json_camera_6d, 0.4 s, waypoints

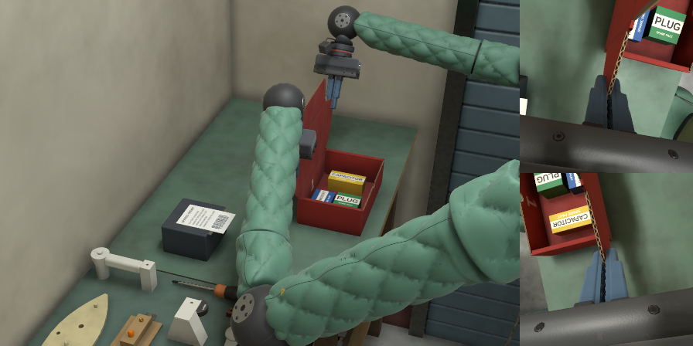R 184 -178 1944, -16 98 7, -93 -17 32, 2. L 74 -5 1691, 12 64 76, 95 15 -28, 2. Camera 1902, 0 -84 -55
{"right": {"position": [0.184, -0.178, 1.944], "rotation": [-0.325, 0.015, -0.946, -0.932, -0.173, 0.318], "gripper": 0.002}, "left": {"position": [0.074, -0.005, 1.691], "rotation": [0.297, -0.750, 0.591, 0.947, 0.152, -0.282], "gripper": 0.002}}

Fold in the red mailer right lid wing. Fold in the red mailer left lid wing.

{"right": {"position": [0.191, -0.176, 1.941], "rotation": [-0.399, -0.007, -0.917, -0.892, -0.231, 0.390], "gripper": 0.000}, "left": {"position": [0.081, -0.005, 1.690], "rotation": [0.198, -0.767, 0.610, 0.976, 0.099, -0.193], "gripper": 0.000}}
